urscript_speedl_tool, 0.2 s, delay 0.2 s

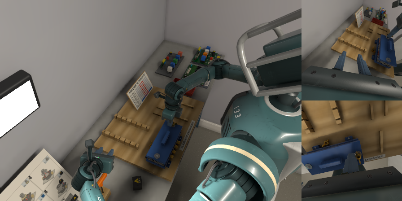R 109 827 674, 0 100 0, 45 -1 89, 0. L -160 781 489, 14 56 82, 98 0 -18, 34. Base. Camera 946, 2 71 71, 100 -2 0

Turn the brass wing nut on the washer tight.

speedl(in_tool([-0.029, 0.076, 0.000, 0.01, -0.01, -0.68]), a=5) # right
rq_move(255) # right
speedl(in_tool([0.000, 0.000, 0.000, 0.00, 0.00, 0.00]), a=5) # left
rq_move(176) # left
set_base([0.000, 0.000, 0.00])
